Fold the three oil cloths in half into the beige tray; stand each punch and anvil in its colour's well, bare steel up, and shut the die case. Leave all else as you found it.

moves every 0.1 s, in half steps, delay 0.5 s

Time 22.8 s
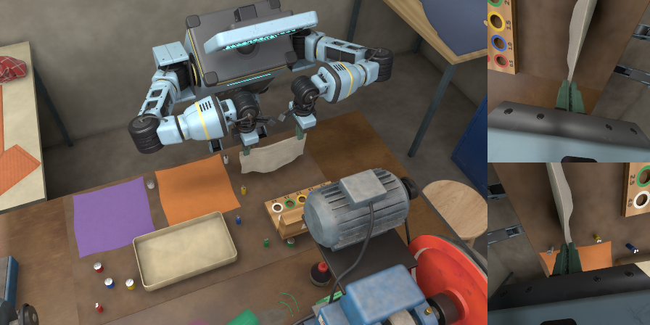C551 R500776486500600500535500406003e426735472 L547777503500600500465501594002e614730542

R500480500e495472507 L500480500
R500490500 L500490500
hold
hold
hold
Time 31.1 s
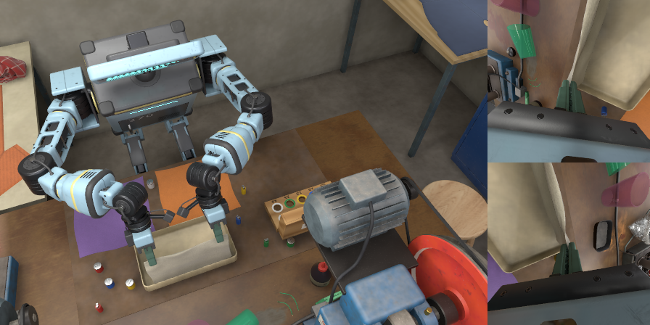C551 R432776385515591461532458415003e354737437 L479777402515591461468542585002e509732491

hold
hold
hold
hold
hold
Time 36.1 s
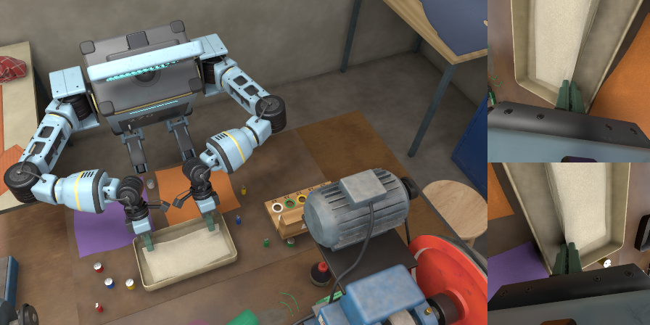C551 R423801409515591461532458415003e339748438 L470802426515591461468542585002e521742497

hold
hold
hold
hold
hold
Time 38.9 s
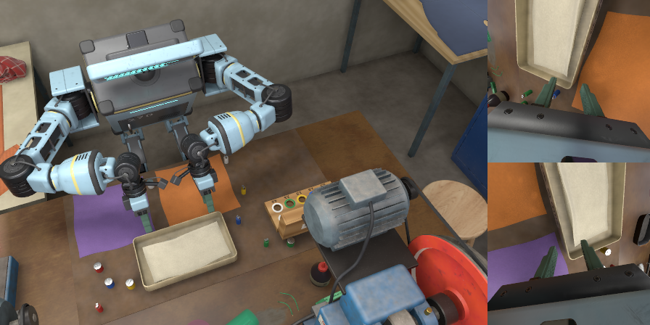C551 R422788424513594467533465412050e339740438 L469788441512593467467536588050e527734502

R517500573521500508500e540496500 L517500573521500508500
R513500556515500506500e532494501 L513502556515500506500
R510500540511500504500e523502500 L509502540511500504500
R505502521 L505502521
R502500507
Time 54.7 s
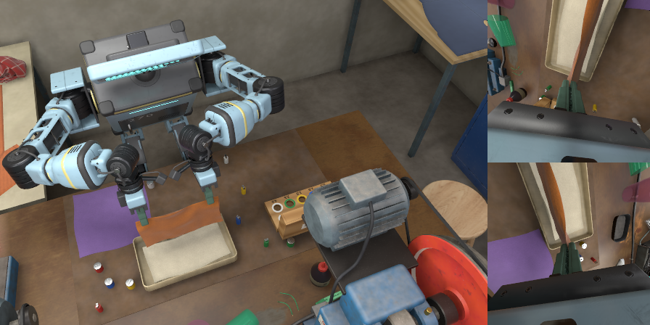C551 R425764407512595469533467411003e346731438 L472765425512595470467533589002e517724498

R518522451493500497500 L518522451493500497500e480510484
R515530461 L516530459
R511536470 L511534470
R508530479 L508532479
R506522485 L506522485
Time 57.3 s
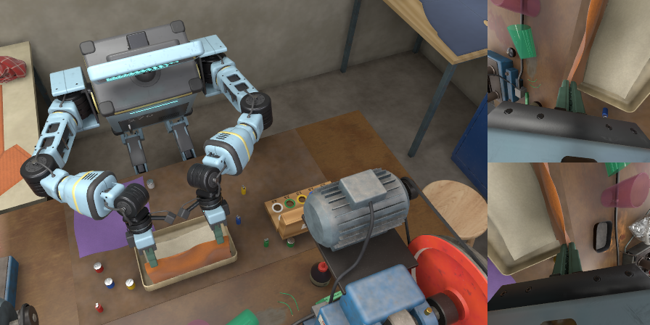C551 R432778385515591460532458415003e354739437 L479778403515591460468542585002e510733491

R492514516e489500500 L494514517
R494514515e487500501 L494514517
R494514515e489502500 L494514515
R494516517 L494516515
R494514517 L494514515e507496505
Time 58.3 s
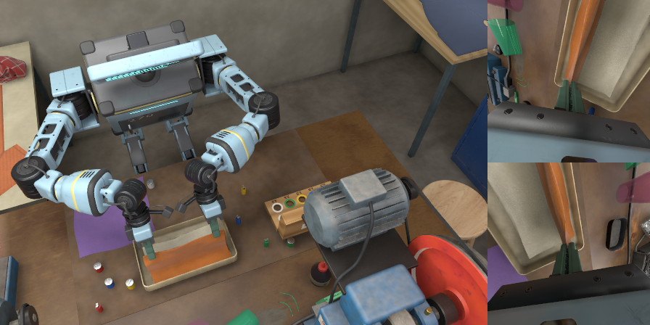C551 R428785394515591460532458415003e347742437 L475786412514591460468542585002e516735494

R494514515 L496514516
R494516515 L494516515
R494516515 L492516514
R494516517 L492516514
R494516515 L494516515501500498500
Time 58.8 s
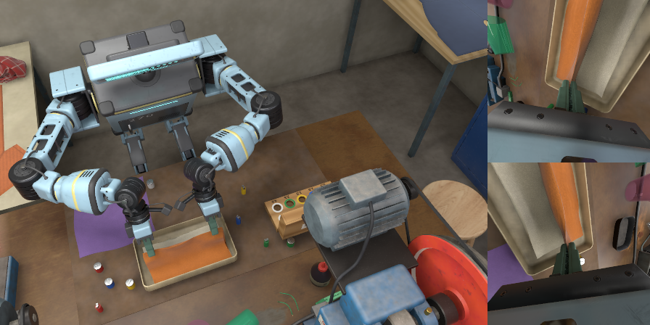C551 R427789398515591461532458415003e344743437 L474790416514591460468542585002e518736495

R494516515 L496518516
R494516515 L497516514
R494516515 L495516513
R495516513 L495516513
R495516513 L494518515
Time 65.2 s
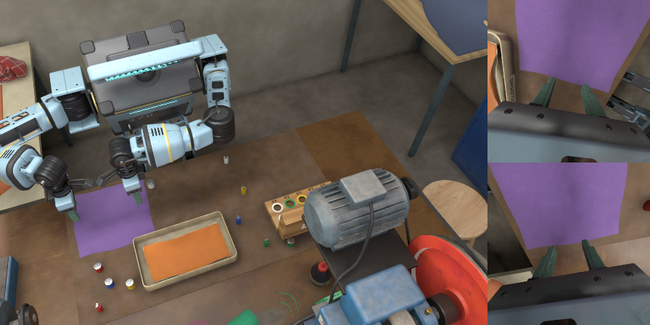C551 R361791437500600500535500406050e291745466 L408792453500600500465501594050e480739482

R500534500 L500532500
R500530500 L499530502
R500522500 L499524502
R500516500 L500516500
hold
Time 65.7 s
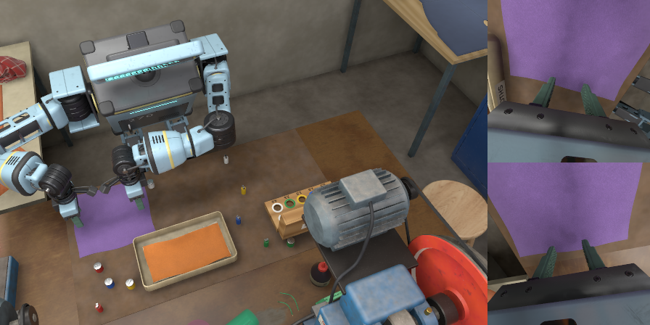C551 R361800436500600500535500406050e291748466 L408801453500600500465500594050e480743481

hold
hold
R500506500500500500497 L501506498500500500497
hold
R500506500500500500497 L501506498500500500497
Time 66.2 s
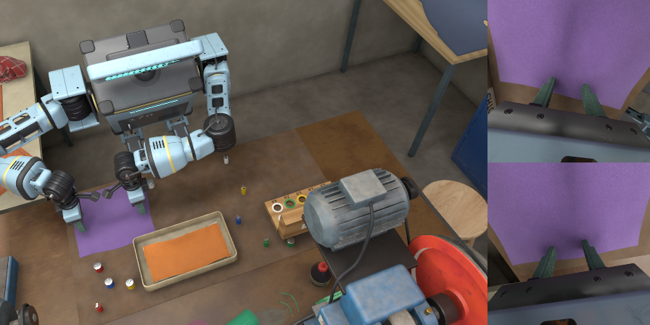C551 R361806436500600500535500406050e291749466 L408807453500600500465500594050e480746481

R500506500501500498497
L501506496498500499497
R501506498500500500497
L501506498500500500497
R501506498500500500497
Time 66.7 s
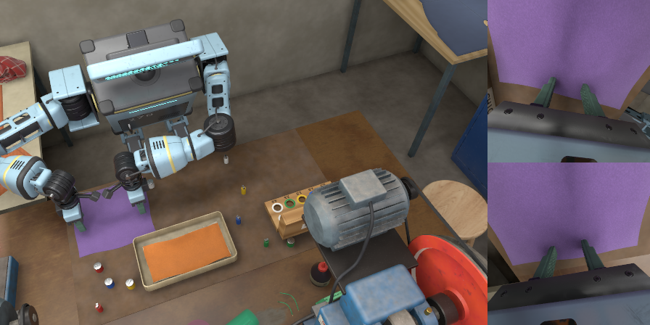C551 R361806437500600499535500406047e291749466 L408807454500600500465499594046e480746481

L501506496498500499497
R500506500500500500497
L501506498500500500497
R501506498501500498497
L503506497498500499497
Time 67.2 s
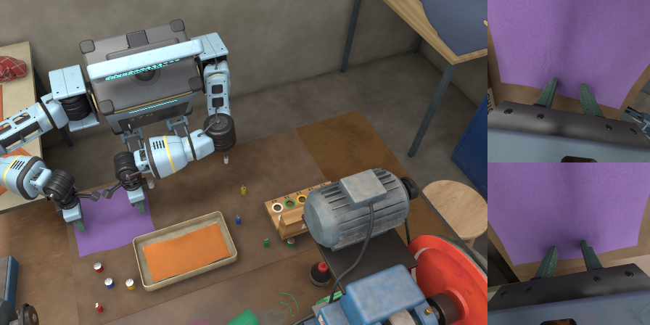C551 R361806437500600500535500406042e291749466 L408807454500600500465499594043e480746481

R501506498500500500497
L501506496500500500497
R500506500500500500497
L503506497498498499497
R500506500500500500497
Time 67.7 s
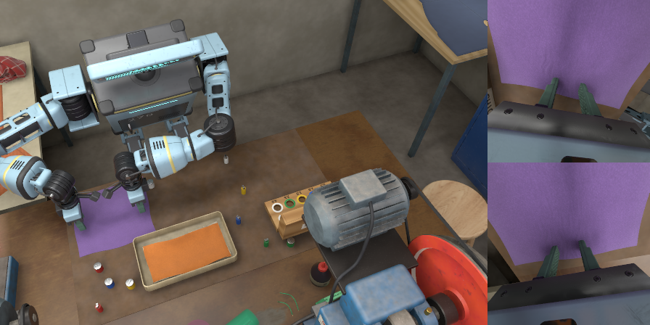C551 R361806437500600500535500406038e290749466 L408807454500600500465500594037e480746481

L501506496500500500497
R501506498501500498497
L501506496498500499497
R501506498500500500497
L501506498500500500497
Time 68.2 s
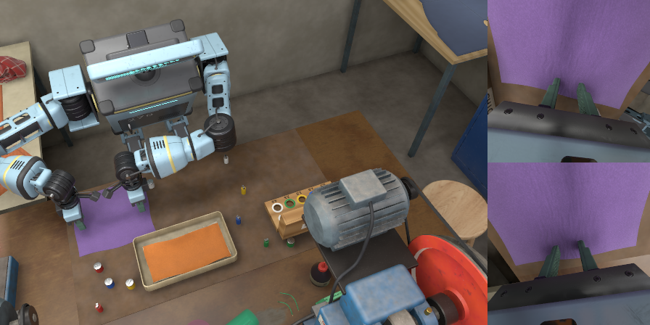C551 R361806437500600500535500406033e291749466 L408807454500600500465500594033e480746481

R501506498500500500497
L503506497500500500497
R501506498500500500497
L501506498499500497497
R498506499501500498497
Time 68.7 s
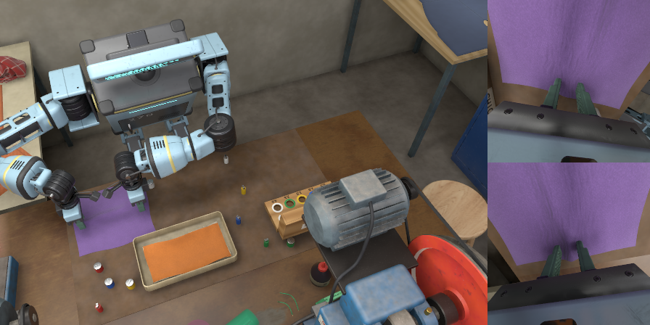C551 R361806437500600500535500406029e291749466 L408807454500600500465500594028e480746481

L501506498500500500497
R500506500500500500497
L503506497500500500497
R501506498500500500497
L501506496500500500497
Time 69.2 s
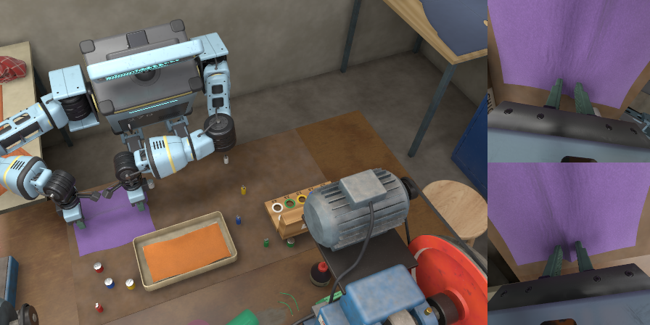C551 R361806437500600500535500406024e291749466 L408807454500600500465500594023e480746481

R499506497500500500497
L501506498498500499497
R499506497500500500497
L503506499500500500497
R501506498500500500497
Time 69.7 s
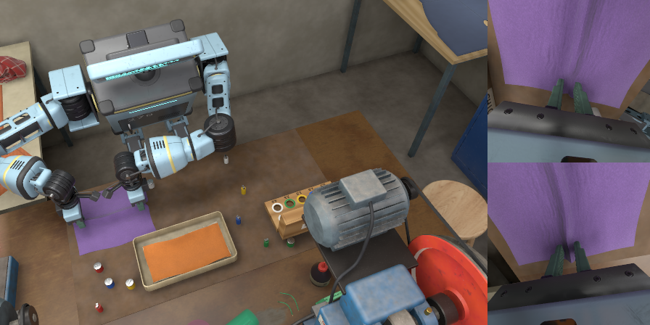C551 R361806437500600500535500406021e290749466 L408807454500600500465500594018e480746481

L503506497501498498497
R498506499500500500497
L501506498500500500497
R501506498500500500497
L501506498500500500497
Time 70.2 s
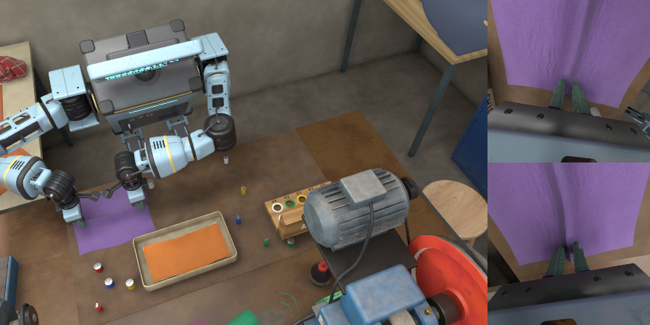C551 R361806437500600500535500406015e291749466 L408807454499600500465500594015e480746481

R499506497500500500497
L503506499500500500497
R498506499500500500497
L501506498500500500497
R498506499500500500497
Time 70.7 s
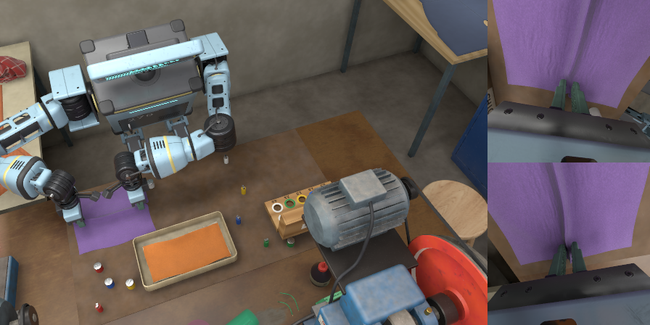C551 R361806437500600500535500406012e291749466 L408807453500600500465500594010e480746481

hold
hold
hold
L503506499501500498507
R500506500502500501507
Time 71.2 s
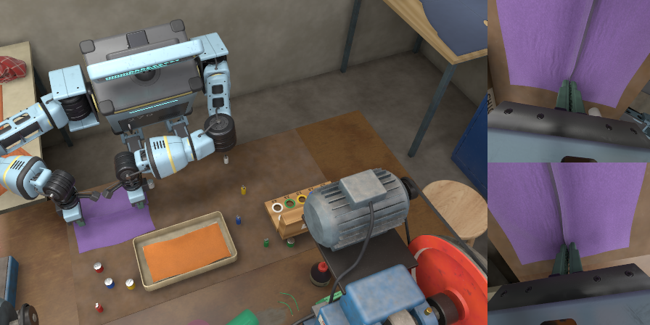C551 R361806437500600499535499406002e290749466 L408807453499600500465500594002e480746481

hold
hold
hold
hold
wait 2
R498506499500500500490 L501506498500500500490
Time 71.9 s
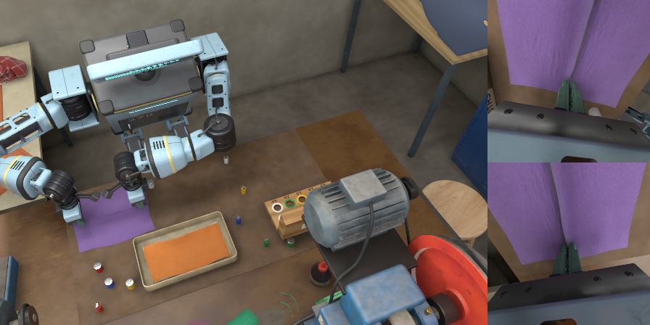C551 R361806437500600500535500406002e291749466 L408807453500600500465500594002e480746481

Le500520500
Le502536501
R498504499 Le502534501
R498496499 L500496500
R498484499 L500486500e498488499
R496470499 L498472499e498474499
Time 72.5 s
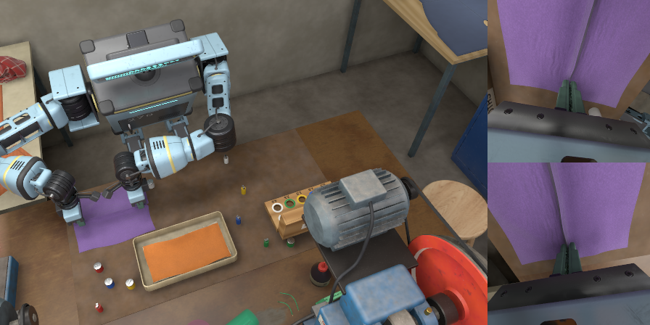C551 R361806437500600500535500406002e291749466 L408807453500600500465500594002e480746481

R496462499 L498462499
R496460499e500482500 L498458499
R498458499 L498458499
R498458499 L500458500
R498460499 L500460500
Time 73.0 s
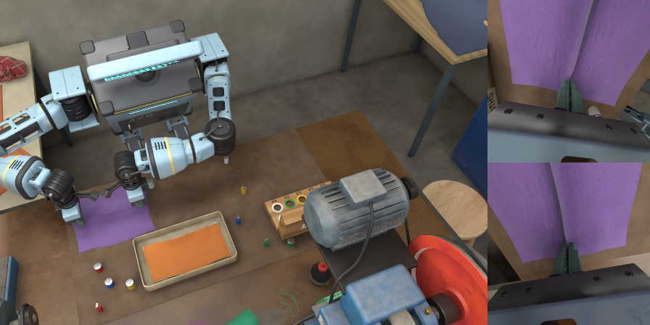C551 R361803436500600500535500406002e290748466 L408804453500600500465500594002e480749481

R498460499 L500460500
R500460500 L500460500
R500458500 L500460500
R500460500 L500460500
R498460499 L499460502
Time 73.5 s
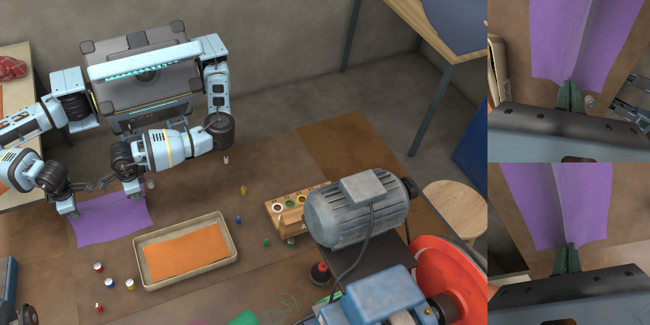C551 R360792436500600500535500406002e290745466 L408793453500600500465500594002e479743481

R498460499 L499460502
R500464500 L500466500
R501470498 L500478500
R501482498
hold
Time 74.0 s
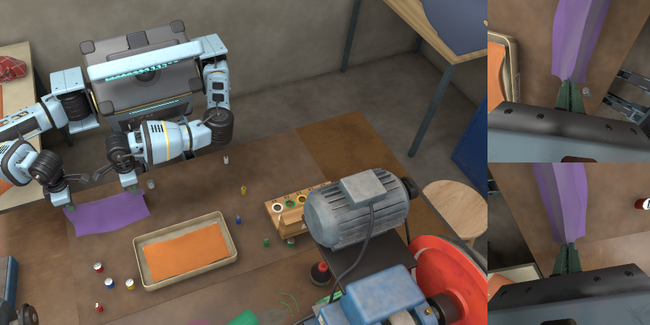C551 R360782436500600500535500406002e291743465 L408783453500600500465500594002e479739481

hold
hold
hold
hold
R510492495498500499500 L512490496498500499500
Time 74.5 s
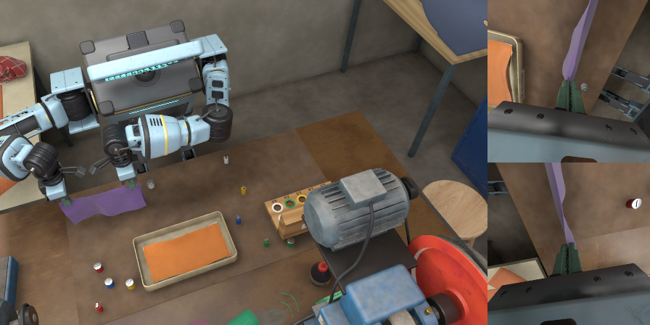C551 R360774436500600500535500406002e292741464 L407777453500600500465500594002e478735482

R522482491496500499500 L525480490496498499500e519470505
R535470486494500498500 L537470486494498498500e528460511
R543464482493500497500e535478470 L545464483493500497500
R549466482493500497500e537476469 L549466482493500497500
R554472482493500497500e539476470 L552472481493500497500
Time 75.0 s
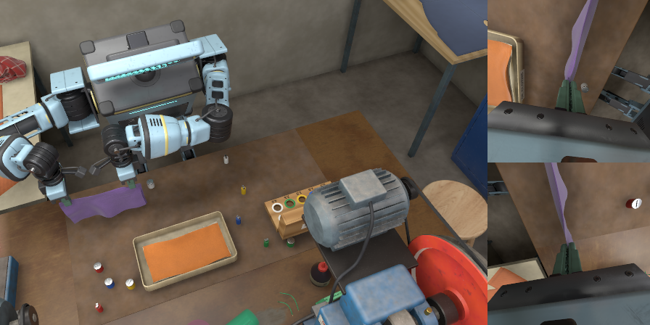C551 R361774436500600499535499406002e293740464 L408776453500600499465501594002e478735482

R556486483493500497500e542486469 L558484483493500495500
R560494482493500497500 L562492483493500495500
R562498483493500497500 L562498483493500497500
R562500483493500497500 L562500483493500497500
R562500483491500496500 L561500485494500498500
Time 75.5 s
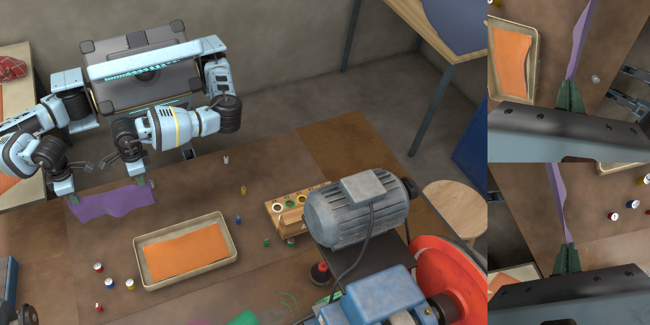C551 R373766431503600494535493407002e302735456 L420768448502600493465507593002e487727485

R562500483493500497500 L562498483494500498500
R562500483493500497500 L562498483493500497500
R562500483493500497500e550486480 L564498483493500495500
R562498483493500497500 L563500485493500495500
R561496480493500497500 L560498482493500497500
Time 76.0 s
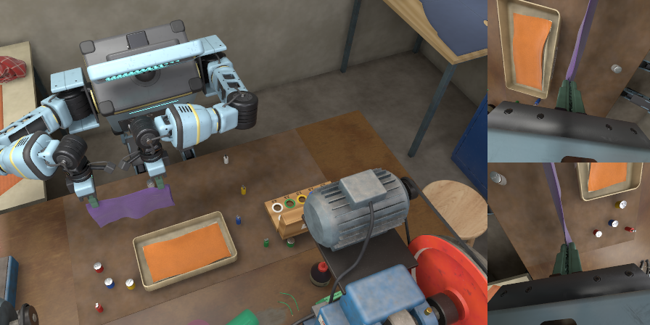C551 R389765427505599487535486407002e315733448 L436767444505599486465514593002e500727488

R557500472491500496500 L557500472493500497500
R552502464491500496500 L552500464491500496500
R548504458491500496500 L548502458489500496500
R545502453489500496500 L547502456489500496500e511498506
R545502453489500496500e537496493 L547502454491498496500e510500508
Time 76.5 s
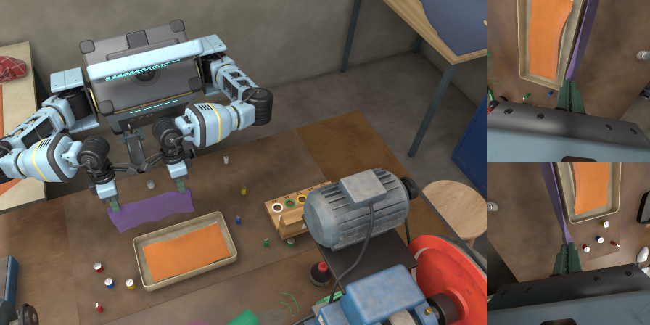C551 R406764422507598481534479408002e329731442 L453767439507598480466521592002e511728493

R545502453489500496500 L545500453491498496500e509502505
R541502449489500496500 L540504451489500496500e501504498
R533508446489500496500 L533510446489500496500e496510494
R526512442491500496500 L526512442491500496500e490514488
R523514440491500496500 L523512440491500496500e482516487
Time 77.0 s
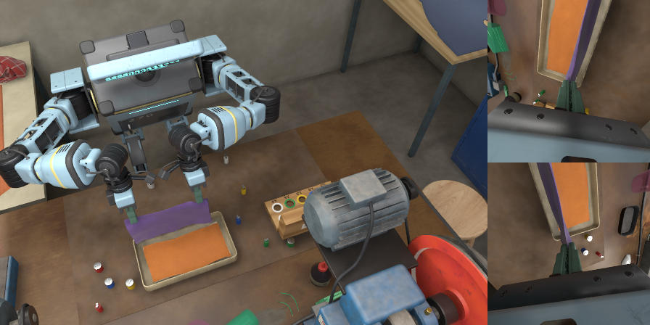C551 R419765410511596472533470411002e340731439 L466767428510595472466530589002e516729495

R522516442491500496500 L522516442491500496500e480518484
R520520446491500496500 L520518446493500497500
R516528457 L516528457494500498500
R512536468 L512536468
R508532478 L508532478
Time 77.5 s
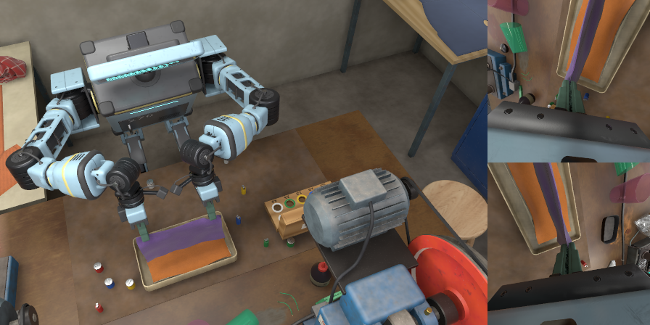C551 R427767397513593465532462413002e348732438 L474769415513593465467538587002e515731494

R504522482 L506522483
R503512493 L503510493
L501504498
hold
hold
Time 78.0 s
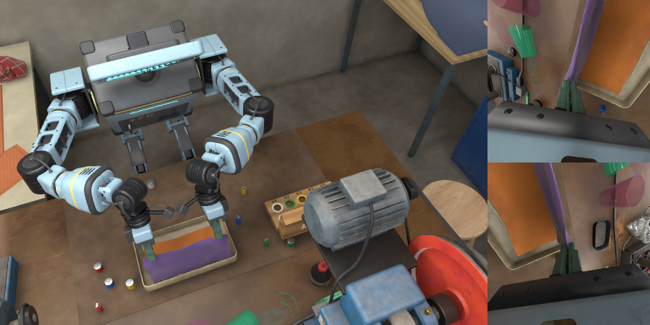C551 R432774385515591461532458415002e354736437 L479776403515591460468542585002e510736491

hold
hold
hold
hold
hold
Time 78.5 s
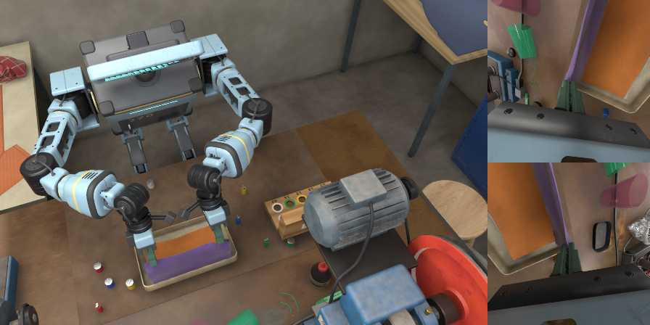C551 R432776384515591460532458415002e355737437 L479778401515591460468543585002e509738490

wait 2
R499504504 L499502504
R497506507 L496502509
R493510512 L496504516
R492510516 L496506518
R493512519 L496508518
R494512517 L494510517
R494514517 L494512517
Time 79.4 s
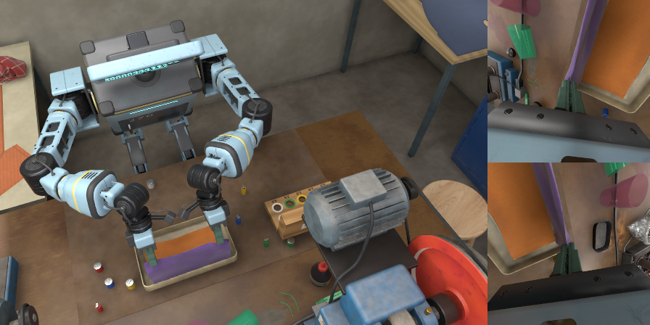C551 R432777385515591460532458415002e355738437 L479779402515591460468543585002e510738490

R492514516 L494514517
R492514516e482500502 L494514517
R494512517 L494514517502500501500
R494512517 L496514518
R494516517 L496516518
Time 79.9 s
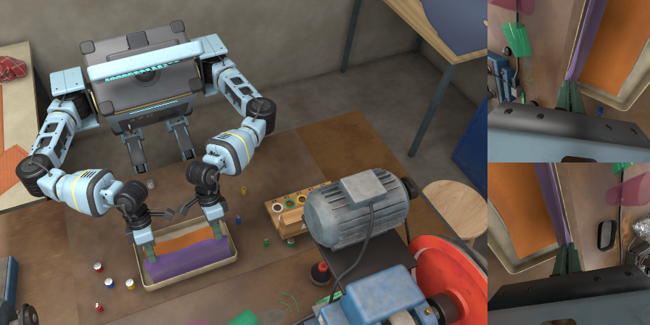C551 R431779388515591460532458415002e352739437 L478780406515591460468543585002e513739492

R494514515 L494514515
R494514515 L494514515
R494514515 L494514515e509500505
R492516514 L494516515
R492516516 L494514515
